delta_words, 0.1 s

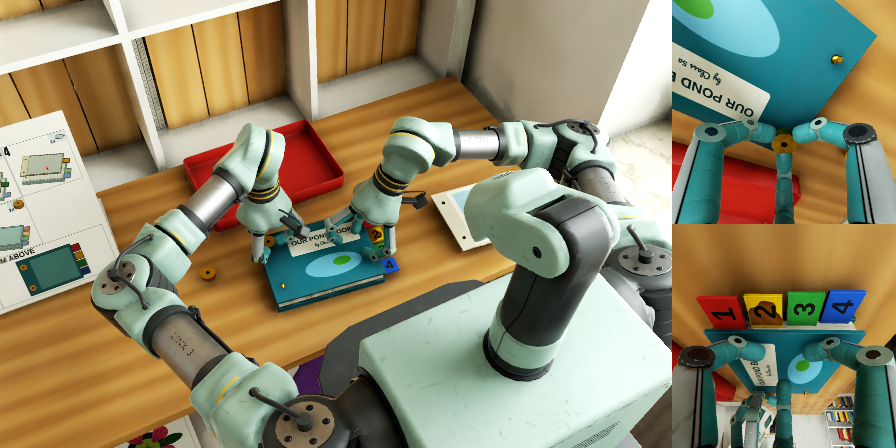R 31 937 717, -39 91 -13, -14 -20 -97, 45, tips 0 -31 133, 26 15 133, -27 15 133. L -120 940 713, 0 100 1, -20 1 -98, 21, tips 0 19 131, 16 -9 132, -16 -9 131. Base. Camera 977, 0 78 63, 100 0 0

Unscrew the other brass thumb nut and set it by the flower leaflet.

R down 4 near 1 tipaway 0 open 3t500497502i503500501m500501500 L up 1 ccw 3 close 15t500495497i491505494m509507494 B500500500
